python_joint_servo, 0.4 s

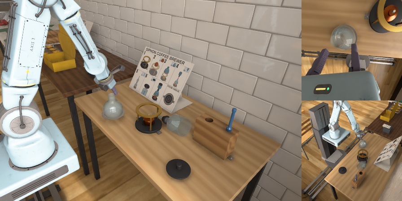R joints 5 16 15 140 40 -3 136, 459 63 177, 45 10 -89, 24 -97 1, 62. Torso joints 492. Camera 36 -697 641, 56 65 -51, 76 -64 2
arm.servo_j([0.092, 0.274, 0.261, 2.438, 0.690, -0.056, 2.372])
arm.gripper.move(0.062)
torso.move(0.492)

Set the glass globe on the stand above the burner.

arm.servo_j([0.063, 0.297, 0.296, 2.463, 0.607, -0.123, 2.519])
